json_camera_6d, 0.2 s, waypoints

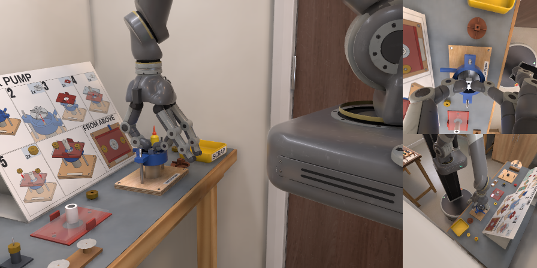R -114 34 955, 2 96 27, 93 9 -37, 5, tips 0 -17 159, 30 99 173, 0 11 161, -30 110 169. Base. Camera 1192, -1 -96 -27
{"arm": {"position": [-0.114, 0.034, 0.955], "rotation": [0.378, -0.255, 0.890, 0.926, 0.086, -0.368], "gripper": 0.005, "thumb": [0.000, -0.017, 0.159], "index": [0.030, 0.099, 0.173], "middle": [0.000, 0.011, 0.161], "ring": [-0.030, 0.110, 0.169]}, "base": [0.000, 0.000, 0.000]}

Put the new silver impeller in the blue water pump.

{"arm": {"position": [-0.115, 0.039, 0.956], "rotation": [0.378, -0.255, 0.890, 0.926, 0.088, -0.368], "gripper": 0.000, "thumb": [0.000, -0.013, 0.156], "index": [0.030, 0.100, 0.173], "middle": [0.000, 0.005, 0.158], "ring": [-0.030, 0.111, 0.168]}, "base": [0.000, 0.000, 0.000]}
